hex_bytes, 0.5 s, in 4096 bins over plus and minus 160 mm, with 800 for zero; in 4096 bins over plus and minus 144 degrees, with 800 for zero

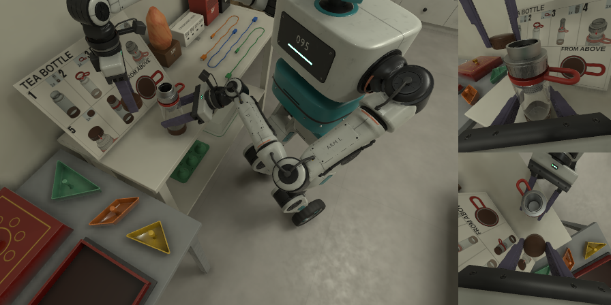R -286 524 520, -1 100 0, 34 0 -94, 56. L -215 648 572, -90 44 2, 2 0 100, 67. Base. Camera 718, -1 84 54, 100 1 0

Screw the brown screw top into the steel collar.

C9E77661E80580058EA37800800800800800800968800800800
